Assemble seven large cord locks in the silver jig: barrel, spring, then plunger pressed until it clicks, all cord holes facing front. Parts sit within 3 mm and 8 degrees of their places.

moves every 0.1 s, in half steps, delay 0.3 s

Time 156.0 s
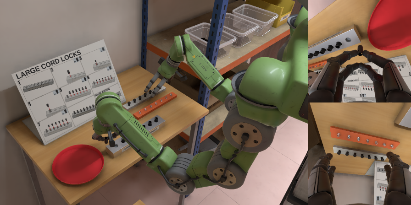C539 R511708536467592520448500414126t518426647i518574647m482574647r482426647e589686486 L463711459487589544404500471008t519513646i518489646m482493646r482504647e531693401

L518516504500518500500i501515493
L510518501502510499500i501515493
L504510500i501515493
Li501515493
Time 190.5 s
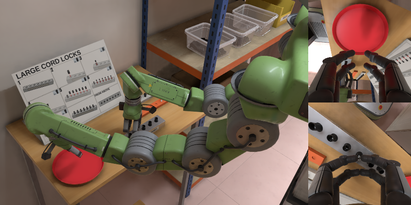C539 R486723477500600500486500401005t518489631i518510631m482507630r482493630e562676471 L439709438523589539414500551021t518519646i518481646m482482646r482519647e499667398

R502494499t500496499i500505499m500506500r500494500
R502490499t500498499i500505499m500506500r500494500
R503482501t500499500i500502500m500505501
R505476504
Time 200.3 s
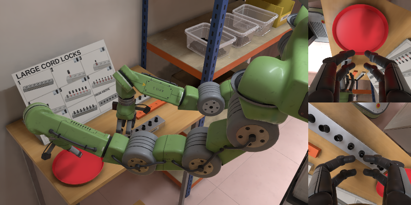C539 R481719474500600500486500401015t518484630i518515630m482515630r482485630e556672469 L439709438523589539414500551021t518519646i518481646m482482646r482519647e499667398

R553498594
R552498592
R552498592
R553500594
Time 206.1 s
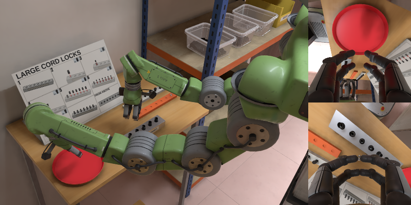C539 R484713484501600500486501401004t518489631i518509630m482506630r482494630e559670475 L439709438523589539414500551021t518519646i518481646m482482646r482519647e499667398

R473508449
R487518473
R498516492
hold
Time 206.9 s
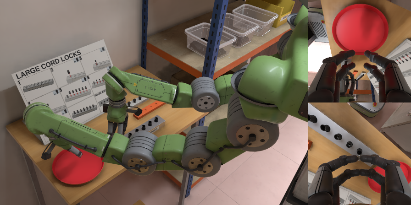C539 R473716465500600500486500401004t518489631i518509630m482506630r482494630e550665466 L439709438523589539414500551021t518519646i518481646m482482646r482519647e499667398

R503534501
R503538501
R503526501
R503512501
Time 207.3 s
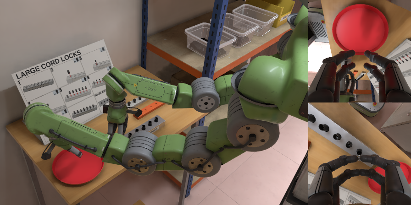C539 R473718465500600500486500401004t518489631i518509630m482506630r482494630e550665466 L439709438523589539414500551021t518519646i518481646m482482646r482519647e499667398

hold
R504498500
hold
Ri500496498m500497498r500503498
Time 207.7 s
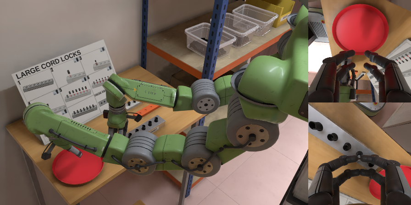C539 R473723465500600500486500401004t518489631i518509630m482506630r482494630e550667466 L439709438523589539414500551021t518519646i518481646m482482646r482519647e499667398

R503500501t500501500i500499500m500499500r500501500
Rt500499500i500501500m500501500r500499500
Rt500498500i500501500m500501500r500499500
Rt500498500i500502500m500502500r500498500
Rt500497500i500502500m500503500r500497500
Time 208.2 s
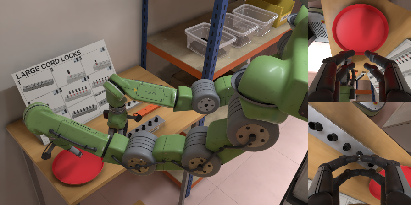C539 R473723465500600500486500401005t518489631i518510631m482506630r482494630e550667466 L439709438523589539414500551021t518519646i518481646m482482646r482519647e499667398

Rt500495500i500505500m500507500r500493500
R503494501t500497500i500505500
R503490501t500499500i500505500
R503482501i500501500m500503501
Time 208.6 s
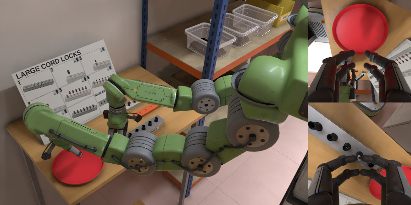C539 R473724465500600500486500401009t518487631i518512631m482509630r482491630e550667466 L439709438523589539414500551021t518519646i518481646m482482646r482519647e499667398

R506476503t500501500r500499501
R517476522
R530482545
R545490571
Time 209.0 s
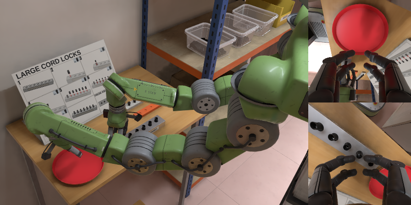C539 R473722465500600500486500401017t518484631i518517631m482515630r482486630e550667466 L439709438523589539414500551021t518519646i518481646m482482646r482519647e499667398

R557496587
R562500593
R561500596
R560498594
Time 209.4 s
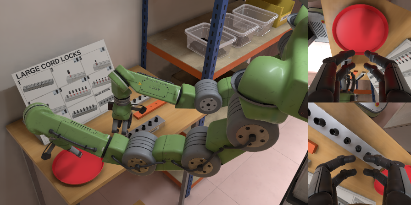C539 R478718473499600500486500401015t518485631i518516631m482516631r482485631e554670470 L439709438523589539414500551021t518519646i518481646m482482646r482519647e499667398

R560498594
R560500594
R561500596
R561500596
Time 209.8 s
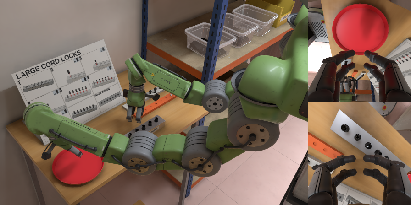C539 R490718493499600500486500401015t518485631i518516631m482516631r482485631e564676478 L439709438523589539414500551021t518519646i518481646m482482646r482519647e499667398

R561500596
R560500594
R560498594
R560498594
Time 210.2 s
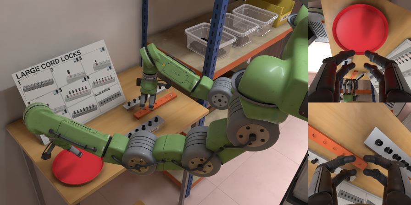C539 R502718513499600500486500401015t518485631i518516631m482516631r482485631e571678485 L439709438523589539414500551021t518519646i518481646m482482646r482519647e499667398

R559500591
R552516579
R543532563
R526538538
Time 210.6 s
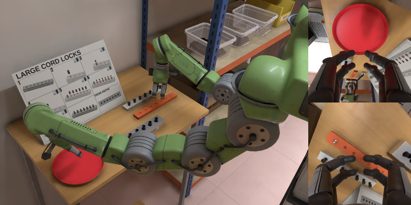C539 R514718533500600500486500401015t518485631i518516631m482516631r482485631e577677493 L439709438523589539414500551021t518519646i518481646m482482646r482519647e499667398

R512534516
R504520502
hold
hold
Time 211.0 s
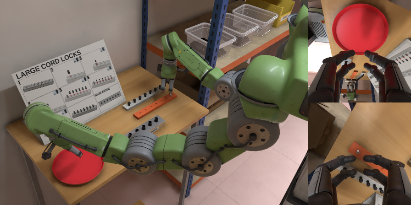C539 R522724546500600499486499401015t518485631i518516631m482516631r482485631e580679498 L439709438523589539414500551021t518519646i518481646m482482646r482519647e499667398

hold
hold
hold
R502512499
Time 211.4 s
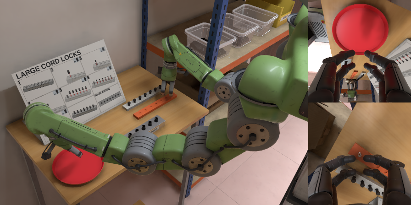C539 R522727547500600500486500401015t518485631i518516631m482516631r482485631e581680498 L439709438523589539414500551021t518519646i518481646m482482646r482519647e499667398

R501522497
R502524499
R502518499
hold
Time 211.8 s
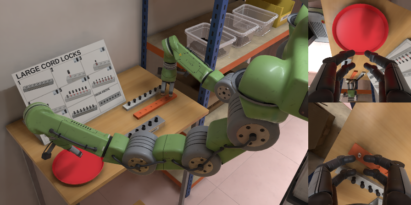C539 R522729547500600500486500401015t518485631i518516631m482516631r482485631e581680498 L439709438523589539414500551021t518519646i518481646m482482646r482519647e499667398

hold
hold
hold
hold
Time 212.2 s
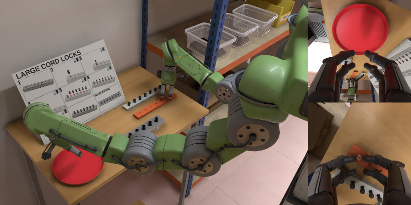C539 R522731547500600500486500401015t518485631i518516630m482516631r482485631e581682498 L439709438523589539414500551021t518519646i518481646m482482646r482519647e499667398

R503502498
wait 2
Rt500505500i500495500m500495500r500505500
hold
Rm500495500r500506499
Rt500503500i500495500m500495500r500506499
Rt500498500i500501500m500495500r500505500
Ri500501500m500495500r500505500
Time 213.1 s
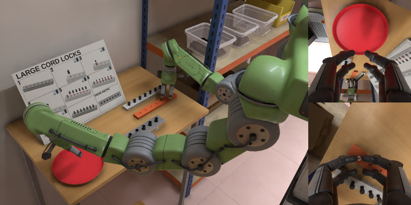C539 R522732546500600500486500401008t518488630i518512630m482512631r482488631e581682497 L439709438523589539414500551021t518519646i518481646m482482646r482519647e499667398

Rt500500499i500498499m500499499r500501499
Rt500503499i500495498m500497497r500503497
Rt500504499i500494498m500496497r500504497
hold
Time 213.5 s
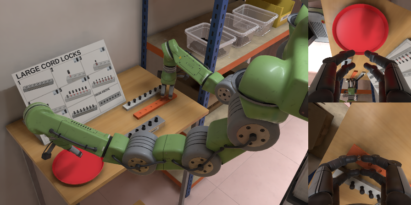C539 R522732546500600500486500401007t518488630i518511630m482507631r482494631e581682497 L439709438523589539414500551021t518519646i518481646m482482646r482519647e499667398

Rm500496498
R502496499t500503499
R502490499
R501472497
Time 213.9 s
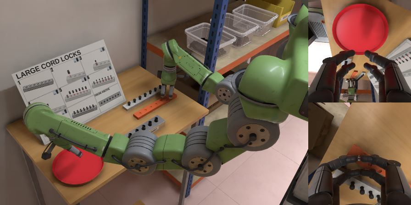C539 R522732546500600500486500401004t518489630i518510630m482507630r482494630e581682497 L439709438523589539414500551021t518519646i518481646m482482646r482519647e499667398

R497446495
R489426481
R474420457
R461434435
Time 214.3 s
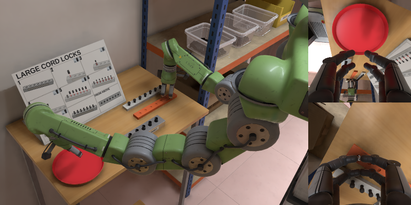C539 R522730546500600500486500401004t518489630i518510630m482507630r482494630e581681497 L439709438523589539414500551021t518519646i518481646m482482646r482519647e499667398

R448460417
R442482406e471478466 Le498500501
R440494403e469484465
R440498403e467492466
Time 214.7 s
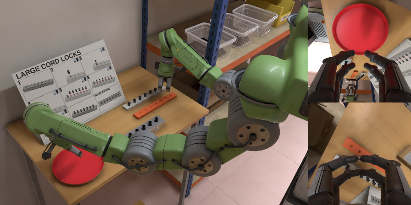C539 R517715538499600501486501401004t518489630i518510630m482507630r482494630e578676495 L439709438523589539414500551021t518519646i518481646m482482646r482519647e499667398

R441500405e465496467
R442496406
R441498405
R441498405
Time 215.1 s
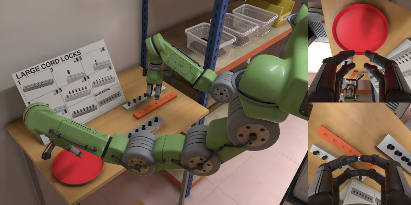C539 R505713518500600500486501401004t518489630i518510630m482507630r482494630e572673487 L439709438523589539414500551021t518519646i518481646m482482646r482519647e499668398

R442498406
R443498404
R442498406
R442498406
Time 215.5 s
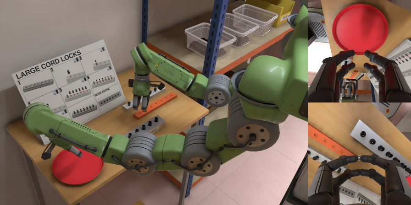C539 R492713498501600501486501401004t518489630i518510630m482507630r482494630e564671480 L439709438523589539414500551021t518519646i518481646m482482646r482519647e499668398

R441496405
R444496410
R447498415
R460504433
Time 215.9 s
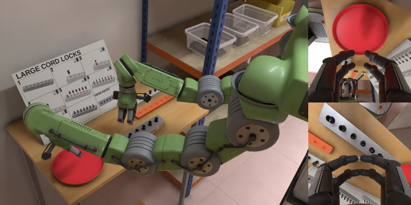C539 R479713478501600500486501401004t518489630i518510630m482507630r482494630e554667472 L439709438523589539414500551021t518519646i518481646m482482646r482519647e499668398

R476514458
R490516483
hold
R504502502
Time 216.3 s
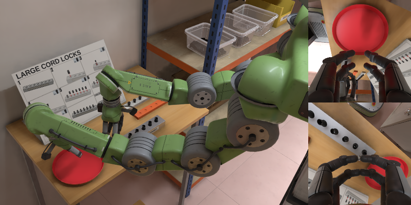C539 R468713460501600500486501401004t518489630i518510630m482507630r482494630e545658463 L439709438523589539414500551021t518519646i518481646m482482646r482519647e499668398

hold
hold
hold
hold
